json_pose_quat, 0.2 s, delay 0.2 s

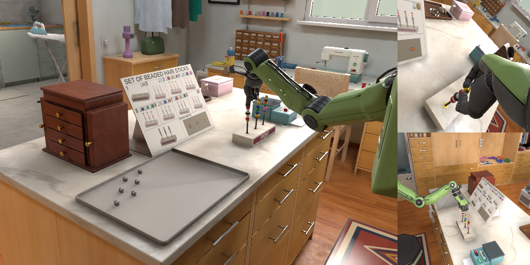R 561 -569 156, 0 0 -100, 26 -96 0, 3, tips 18 34 107, 19 60 108, 7 44 74, -10 40 66. Base. Camera 193 725 551, 38 -85 -36, -91 -42 4
{"arm": {"position": [0.561, -0.569, 0.156], "rotation": [0.001, -0.991, -0.133, 0.001], "gripper": 0.003, "thumb": [0.018, 0.034, 0.107], "index": [0.019, 0.060, 0.108], "middle": [0.007, 0.044, 0.074], "ring": [-0.010, 0.040, 0.066]}, "base": [0.000, 0.000, 0.000]}

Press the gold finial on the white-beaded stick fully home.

{"arm": {"position": [0.561, -0.570, 0.156], "gripper": 0.001, "thumb": [0.018, 0.036, 0.105], "index": [0.019, 0.055, 0.106], "middle": [0.007, 0.044, 0.071], "ring": [-0.010, 0.040, 0.063]}}
